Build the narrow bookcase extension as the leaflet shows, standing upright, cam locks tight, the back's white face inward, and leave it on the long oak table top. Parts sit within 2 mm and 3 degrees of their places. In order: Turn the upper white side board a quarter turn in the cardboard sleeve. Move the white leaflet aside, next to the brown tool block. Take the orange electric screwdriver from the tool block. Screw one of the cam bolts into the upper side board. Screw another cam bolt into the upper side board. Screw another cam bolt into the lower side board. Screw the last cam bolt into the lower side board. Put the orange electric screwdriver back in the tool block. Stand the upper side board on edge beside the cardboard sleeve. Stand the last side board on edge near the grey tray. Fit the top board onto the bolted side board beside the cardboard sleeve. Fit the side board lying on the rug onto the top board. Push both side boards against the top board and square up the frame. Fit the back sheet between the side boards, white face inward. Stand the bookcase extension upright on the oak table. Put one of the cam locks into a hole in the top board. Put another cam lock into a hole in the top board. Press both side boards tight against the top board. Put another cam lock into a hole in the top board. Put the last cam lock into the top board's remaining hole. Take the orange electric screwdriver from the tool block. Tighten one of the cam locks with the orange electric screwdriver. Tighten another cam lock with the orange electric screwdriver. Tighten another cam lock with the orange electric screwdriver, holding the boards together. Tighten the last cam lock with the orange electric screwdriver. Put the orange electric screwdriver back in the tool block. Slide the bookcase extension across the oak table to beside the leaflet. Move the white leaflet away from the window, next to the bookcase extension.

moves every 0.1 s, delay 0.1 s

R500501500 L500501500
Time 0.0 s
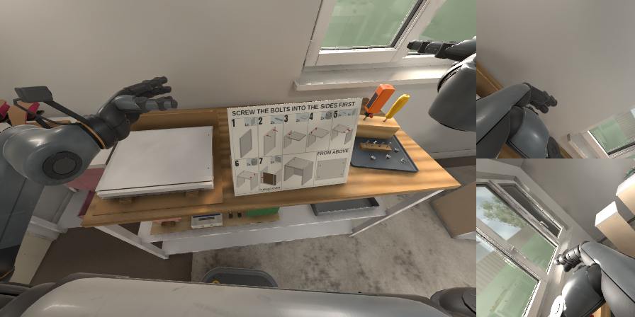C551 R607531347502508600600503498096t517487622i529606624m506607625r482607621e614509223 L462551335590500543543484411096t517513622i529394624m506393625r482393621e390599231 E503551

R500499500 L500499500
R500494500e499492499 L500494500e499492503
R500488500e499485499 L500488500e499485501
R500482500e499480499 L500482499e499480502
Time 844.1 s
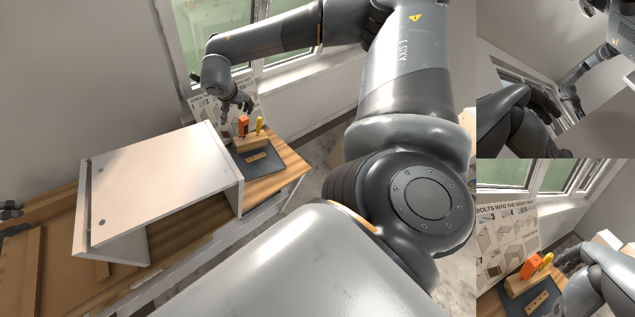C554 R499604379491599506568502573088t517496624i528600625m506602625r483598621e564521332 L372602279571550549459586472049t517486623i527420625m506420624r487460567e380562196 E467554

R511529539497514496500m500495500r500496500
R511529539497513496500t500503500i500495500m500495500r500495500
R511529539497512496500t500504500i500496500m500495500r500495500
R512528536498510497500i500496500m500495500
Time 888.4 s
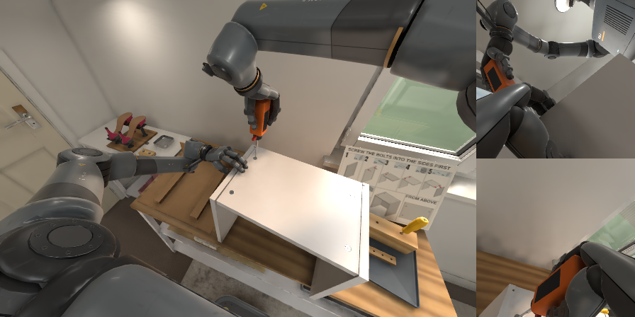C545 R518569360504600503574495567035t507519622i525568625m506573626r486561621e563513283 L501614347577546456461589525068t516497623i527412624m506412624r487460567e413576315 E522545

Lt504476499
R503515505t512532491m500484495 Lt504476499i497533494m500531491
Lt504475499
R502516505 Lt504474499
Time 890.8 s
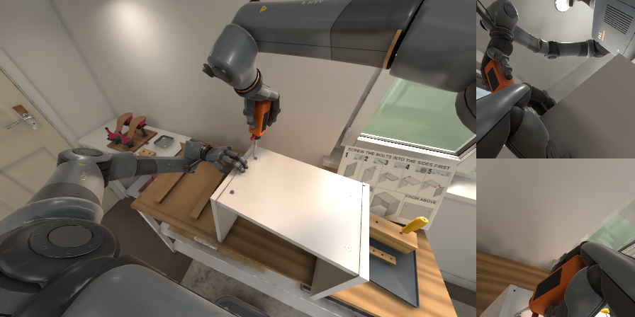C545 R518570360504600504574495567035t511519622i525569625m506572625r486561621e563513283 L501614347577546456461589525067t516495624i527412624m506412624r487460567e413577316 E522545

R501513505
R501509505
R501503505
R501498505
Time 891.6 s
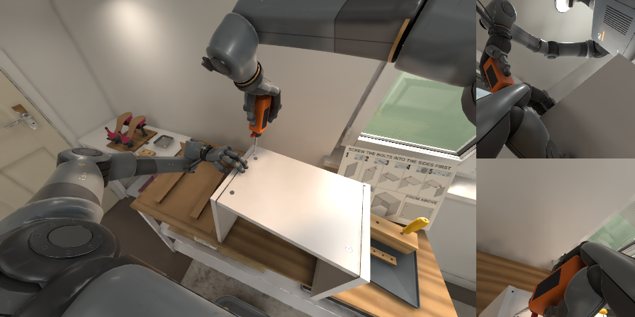C545 R518566360504600503574495567036t512518622i525569625m506572626r486561621e563512282 L501614347577546456461589525067t517495624i527411625m506412625r487460567e413576315 E522545

hold
R501503505
Lm500533490
R502503504 Lt505467495
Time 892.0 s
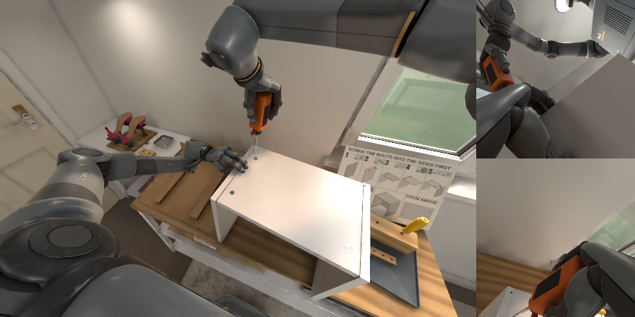C545 R518564359504600503574495567036t512518622i525569625m506572626r486561621e563511281 L501614347577546456462589525067t517494623i527411625m506411625r487460567e413577315 E522545

R503506503
R504508502
R505509501
R505509501 Lt505468496
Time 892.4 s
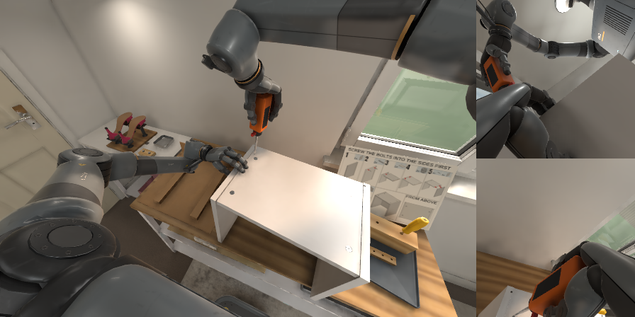C545 R519566359504600503574495567036t512518622i525569625m506572626r486561621e564511281 L501614347577546456462589525066t517494623i527411625m506411625r487460567e413577315 E522545

hold
Lt505469496
Lt504470497
hold
Lt504471497
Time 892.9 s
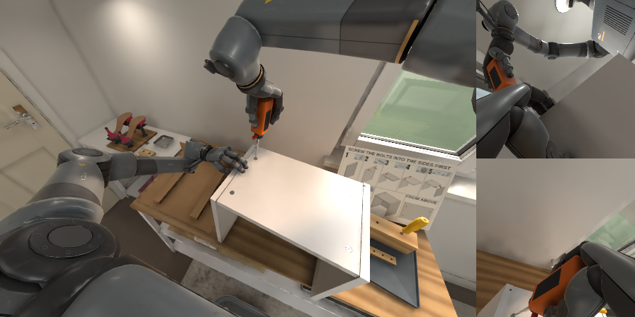C545 R520567358504600503574495567036t512518622i525569625m506572626r486561621e565512281 L501614347577546456462589525066t517494623i527411625m506412625r487460567e413577315 E522545

hold
R502503505 Lt504472498
R502504506
R502504506 Lt504473498
hold
R502503505
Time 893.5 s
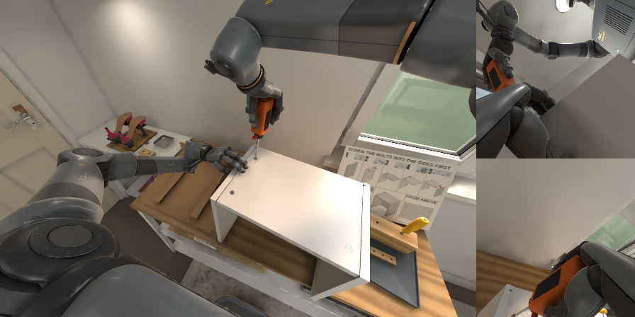C545 R520568359504600503574495567036t512518622i525569625m506572626r486561621e565512281 L501614347577546456462589525067t517495623i527411625m506412625r487460567e413577315 E522545

hold
Lt504474498
R501503503
R501504501
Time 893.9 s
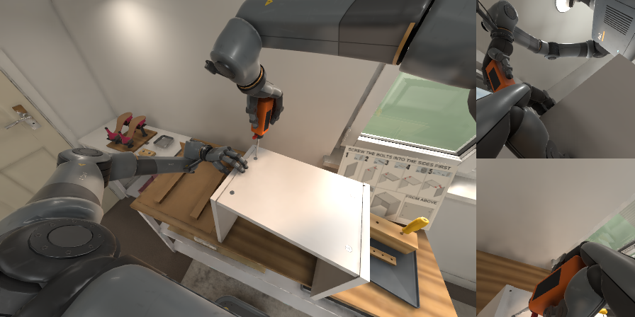C545 R520568359504600503574495567036t512518622i525569625m506572626r486561621e565512282 L501614347577546456462589525067t517495623i527411625m506412625r487460567e413577315 E522545

Lt503474499
R501503503
Lt503475499
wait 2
R502504504
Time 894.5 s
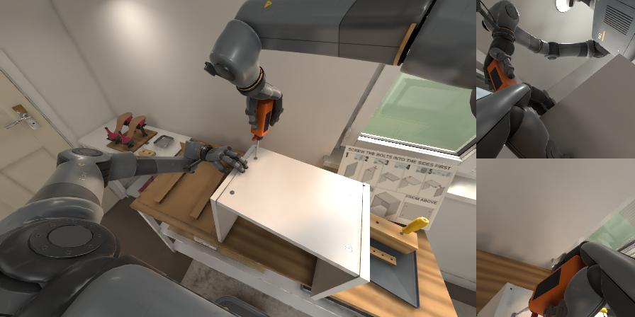C545 R520569358504600503574495567036t512518622i525569625m506572626r486561621e565512281 L501614347577546456461589525067t517495624i527411625m506412625r487460567e413576315 E522545

R502506504
R502506505 Lt504474498
Rt506533491
hold
hold
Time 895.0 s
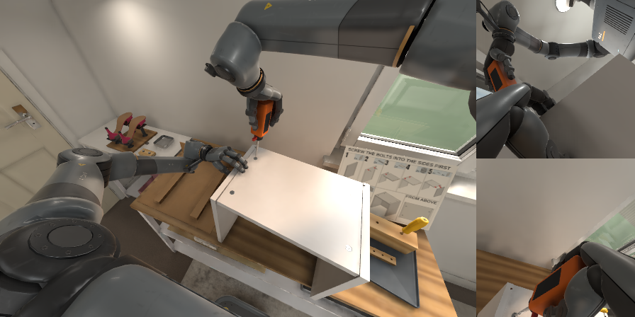C545 R520569359504600503574495567035t511518622i525569625m506572626r486561621e565512282 L501614347577546456461589525067t517495624i527411625m506412625r487460567e413577315 E522545

R501506504
R501509504
R502511504
R502513504
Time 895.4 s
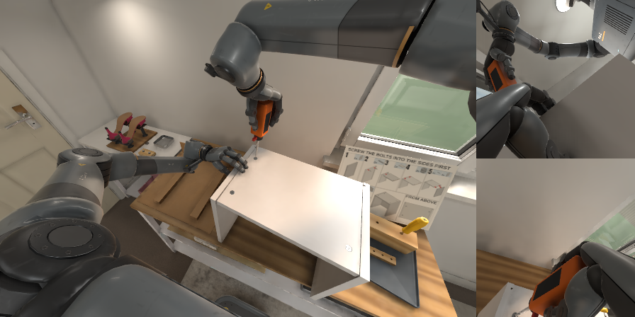C545 R520569359504600503574495567035t511518622i525569625m506572626r486561621e565512282 L501614347577546456461589525067t517495624i527411625m506412625r487460567e413577315 E522545

R502514505 Lt504473498
R501513505
R501514505
R501515504
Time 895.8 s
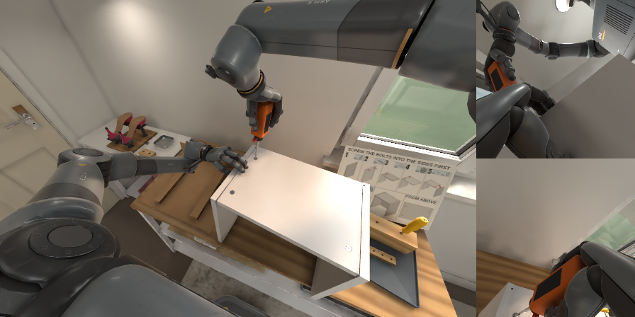C545 R520570359503600503574495567035t510518622i525569625m506572625r486561621e565513282 L501614347577546456461589525066t516495624i527412625m506412624r487460567e413577316 E522545

Rt511533492
R502516504
hold
Lt504473498
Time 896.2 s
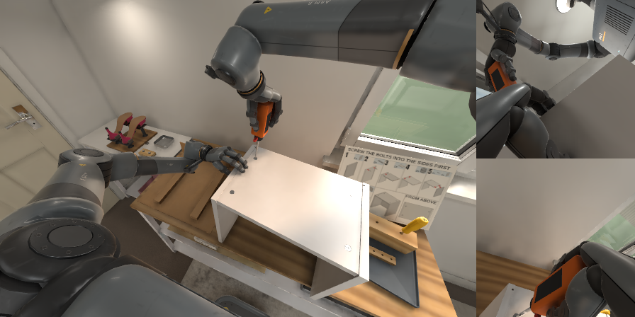C545 R520570359503600504573495568035t507519622i525568625m506573626r486561621e566513282 L501614347578545456462589525066t516494624i527412625m506412624r487460567e414577316 E522545

hold
hold
hold
hold
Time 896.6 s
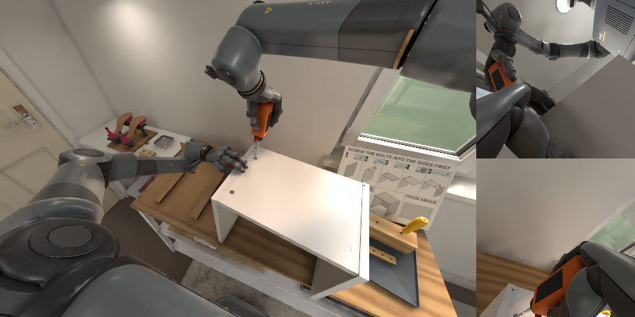C545 R520570359503600504573495568035t506520622i525568625m506574626r486561621e566513282 L501614347578545456462589524066t516494624i527412625m506412624r487460567e414577316 E522545

R502508503 Lt504472498
R502499503 Lm500532491
R502491502
R503484498t509533491
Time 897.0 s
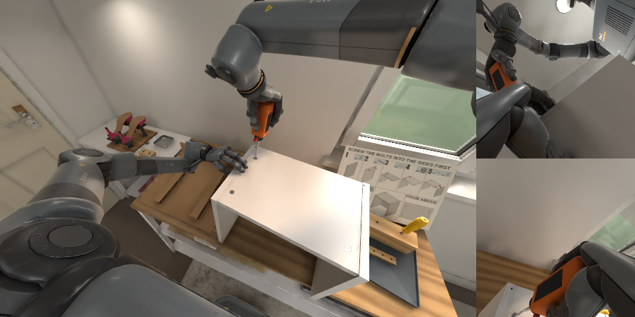C545 R520569358504600503573495568035t509519622i525569625m506573626r486561621e566512282 L501614347577545456462589524066t517494624i527412625m506412624r487460567e413577315 E522545

R508485487 L504519498t504472497
R512490475
R510495468t506533490m500486495
R503497465
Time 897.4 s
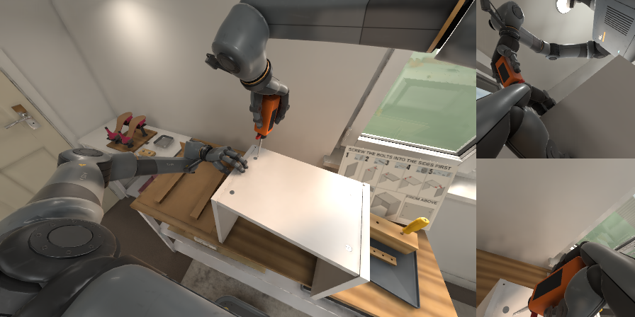C545 R522563351504600503574495567035t511518623i525569625m506572626r486561621e571507277 L501614347578545456462589524066t517494624i527412625m506412624r487460567e414577315 E522545

R492499465
R483501466t506533490m500485495
R477503470
R474504475
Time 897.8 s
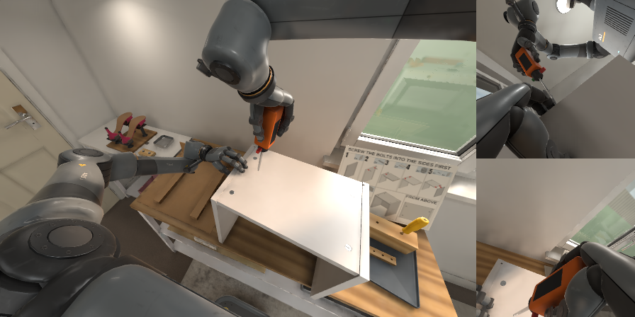C545 R519562335503600503574495567035t510519622i525569625m506572626r486561621e575503272 L501614347578545456462589524066t517494624i527412625m506412624r487460567e413577315 E522545

R472505483
R471506490t506533491
R472507495
R476508497
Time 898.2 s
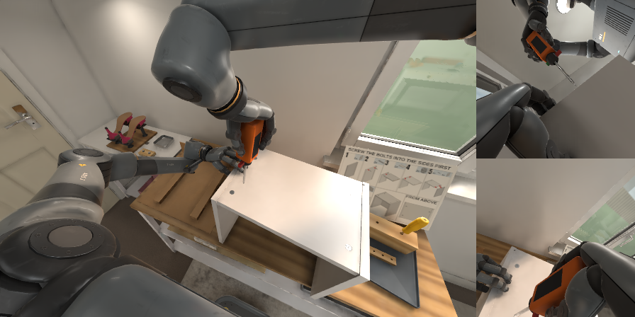C545 R506563325504600503574496567035t509519622i525569625m506573626r486561621e566501274 L501614347578545456462589524066t517494624i527412625m506412624r487460567e413577315 E522545

R486511500
R496513502500500500500
R501509504
R502504504
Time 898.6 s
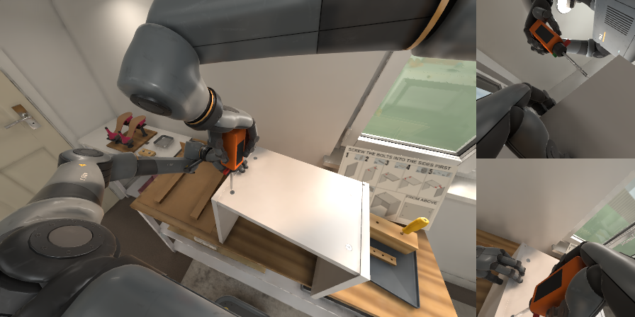C545 R499567323504600503574495567035t508519622i525569625m506573626r486561621e560503276 L501614347578545456462589524066t517494624i527412625m506412624r487460567e414577315 E522545

Rt506532491
hold
hold
hold
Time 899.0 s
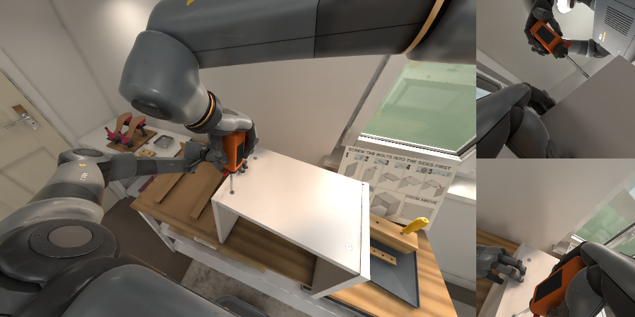C545 R498567323504600503574495567035t507519622i525568625m506573626r486561621e559503276 L501614347578545456462589524066t517494624i527412625m506412624r487460567e414577315 E522545

hold
R502501503
Lm500532491
R502501504 Lt503472497
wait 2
R502503504
R503504504
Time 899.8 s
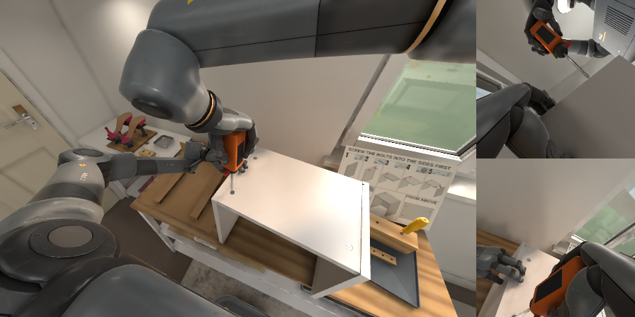C545 R499567323504600503574495567035t506519622i525568625m506573626r486561621e560503276 L501614347578545456462589524066t517494624i527412625m506412624r487460567e413577315 E522545

R503505504
R503505504
R502504504
hold
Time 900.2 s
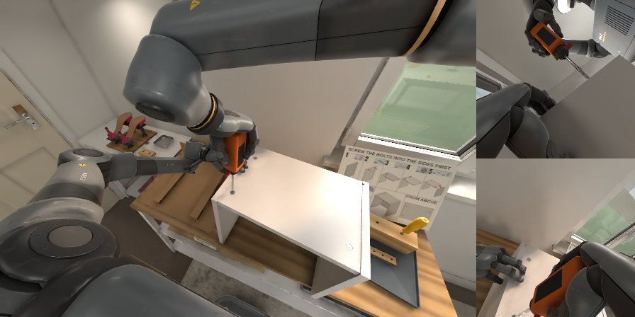C545 R499568323504600503574495567035t506519622i525568625m506573626r486561621e560503276 L501614347578545456462589524066t517494624i527412625m506412624r487460567e413577315 E522545

hold
hold
R501503504
R501504504
R501505504
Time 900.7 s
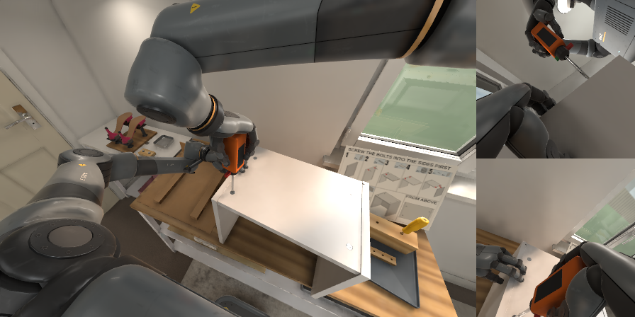C545 R499569323504600503574495567035t506519622i525568625m506573626r486561621e560503276 L501614347578545456462589524066t517494624i527412625m506412624r487460567e413577315 E522545

hold
R502504504 Lt502472497
hold
hold
hold
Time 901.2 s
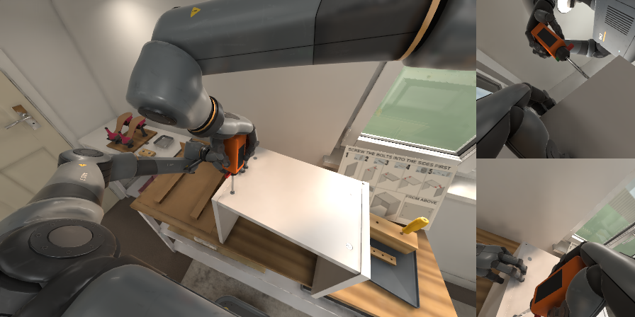C545 R499569324504600503574495567035t506519622i525568625m506573626r486561621e560504277 L501614347578545456462589524066t517494624i527412625m506412624r487460567e413577315 E522545

R501505504
R501508504
R502510504
R502511504
R502512504
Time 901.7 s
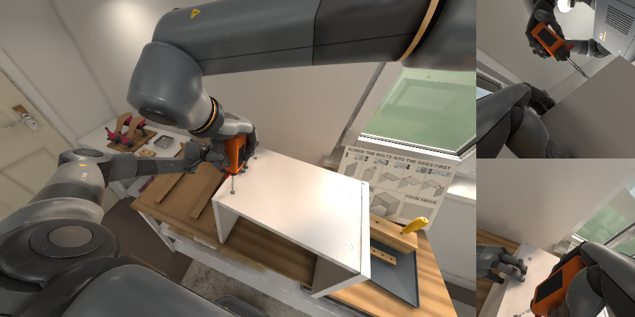C545 R499570324504600503574495567035t505520622i525568625m506573626r486561621e560504277 L501614347578545456462589524066t517494624i527412625m506412624r487460567e413577315 E522545

R501512504
R501512504t514532491m500483494 Lm500532492
hold
R502513504
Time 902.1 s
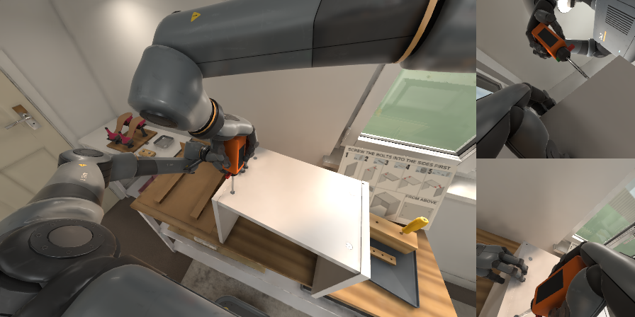C545 R499570324504600503574495567035t505519622i525568625m506573626r486561621e560504277 L501614347578545456462589524066t516494624i527412625m506412624r487460567e413577315 E522545

R501513504499500500500
hold
hold
R502513504
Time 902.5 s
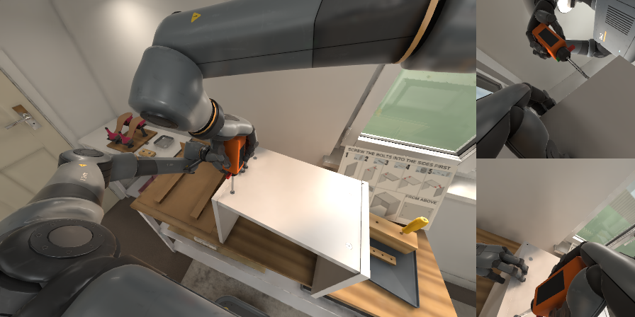C545 R499570324504600503573495568034t503520621i525567625m506574626r486561621e560504277 L501614347578545456462589524066t516494624i527412625m506412624r487460567e413577315 E522545

hold
hold
hold
hold
